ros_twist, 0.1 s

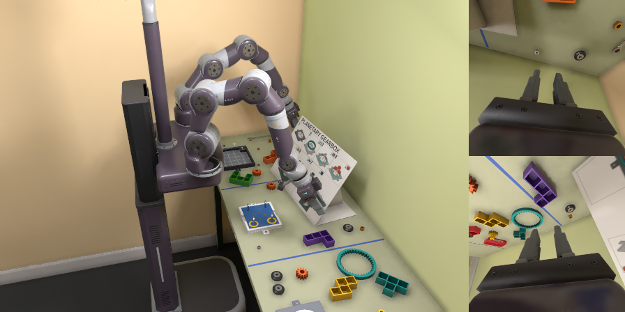R 439 -366 161, 50 -24 -83, 43 90 0, 31. L 576 247 158, 41 5 -91, -11 99 0, 29. Base. Camera -81 -1345 1040, 18 83 -52, 97 -23 -2

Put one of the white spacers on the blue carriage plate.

right_twist: {linear: {x: 0.000, y: 0.000, z: 0.000}, angular: {x: 0.00, y: 0.00, z: 0.00}}
right_gripper: {position: 0.031}
left_twist: {linear: {x: 0.168, y: 0.027, z: -0.002}, angular: {x: -0.01, y: 0.10, z: -0.02}}
left_gripper: {position: 0.029}
cmd_vel: {linear: {x: 0.000, y: 0.000}, angular: {z: 0.00}}
